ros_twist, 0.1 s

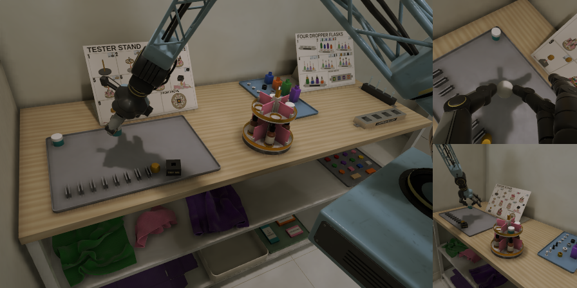R 840 323 128, 47 23 -85, 60 -79 12, 29, tips 0 -27 175, 30 96 176, 0 25 178, -30 94 176. Camera 40 601 684, 60 -53 -60, -60 -79 10

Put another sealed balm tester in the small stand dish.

twist: {linear: {x: -0.139, y: -0.240, z: 0.059}, angular: {x: -0.01, y: -0.02, z: -0.80}}
gripper: {position: 0.014}
thumb: {thumb_x: 0.000, thumb_y: 0.000, thumb_z: 0.000}
index: {index_x: 0.000, index_y: 0.000, index_z: 0.000}
middle: {middle_x: 0.000, middle_y: 0.000, middle_z: 0.000}
ring: {ring_x: 0.000, ring_y: 0.000, ring_z: 0.000}
